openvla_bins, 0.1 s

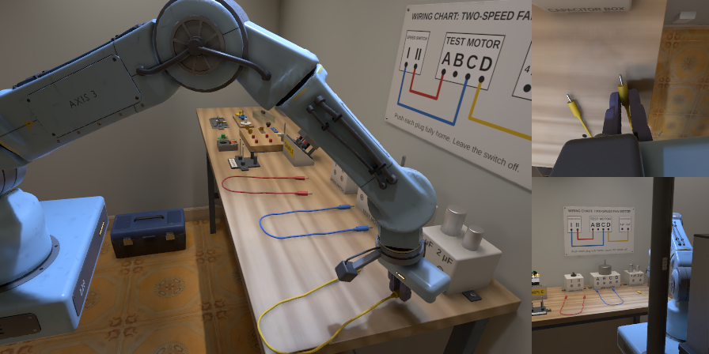R 226 189 557, 19 82 53, 46 41 -79, 11. Camera 439, 3 -90 -43

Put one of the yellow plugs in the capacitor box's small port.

138 125 134 127 137 132 0
